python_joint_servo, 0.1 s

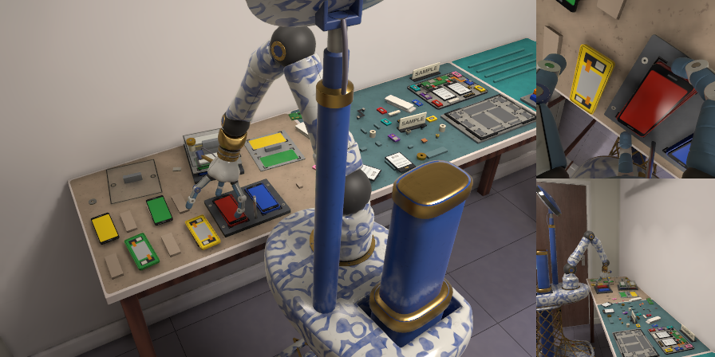R joints -3 26 10 126 34 31 80, 407 164 47, -4 36 -93, -16 -92 -35, 131, tips 0 -80 146, 59 30 145, -64 37 139. Torso joints 551. Base. Camera -597 614 1046, 65 -40 -64, -56 -83 -4
arm.servo_j([-0.048, 0.452, 0.178, 2.202, 0.600, 0.533, 1.404])
arm.gripper.move(0.131)
arm.move_thumb(0.000, -0.080, 0.146)
arm.move_index(0.059, 0.030, 0.145)
arm.move_middle(-0.064, 0.037, 0.139)
torso.move(0.551)
base.move(0.000, 0.000, 0.000)

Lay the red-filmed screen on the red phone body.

arm.servo_j([-0.049, 0.451, 0.176, 2.199, 0.598, 0.536, 1.407])
arm.move_thumb(0.000, -0.077, 0.147)
arm.move_index(0.062, 0.033, 0.146)
arm.move_middle(-0.064, 0.037, 0.143)
